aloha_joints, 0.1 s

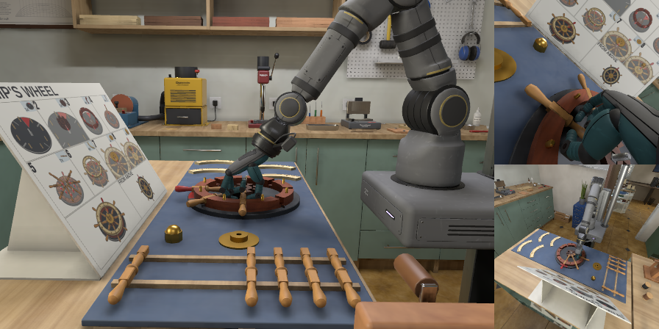R joints -15 18 -7 128 23 0 -10, 467 72 26, -6 9 -99, 100 -3 -6, 8, tips 15 25 90, 15 54 91, 6 36 58. Torso joints 578. Base. Camera 450 808 268, 1 -98 -21, -100 -2 1
[-0.255, 0.318, -0.116, 2.232, 0.393, 0.004, -0.171, 0.10, 0.015, 0.025, 0.090, 0.015, 0.054, 0.091, 0.006, 0.036, 0.058, 0.578, 0.000, 0.000, 0.000]

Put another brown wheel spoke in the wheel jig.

[-0.330, 0.283, -0.195, 2.230, 0.390, 0.048, -0.159, 0.10, 0.015, 0.025, 0.090, 0.015, 0.054, 0.091, 0.006, 0.036, 0.062, 0.578, 0.000, 0.000, 0.000]
